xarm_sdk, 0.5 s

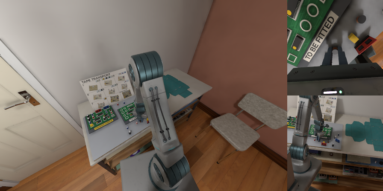R 423 35 31, 0 0 -100, -53 -85 0, 15. Base. Camera 2 128 727, 70 -20 -69, -27 -96 0
arm.set_servo_cartesian([422.9, 35.0, 30.9, -179.8, 0.0, -32.2])
arm.set_gripper_position(113)
base.move(0.0, 0.0, 0.0)

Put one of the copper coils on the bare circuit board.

arm.set_servo_cartesian([434.8, 31.9, 53.2, -179.9, 0.0, -32.2])
arm.set_gripper_position(0)
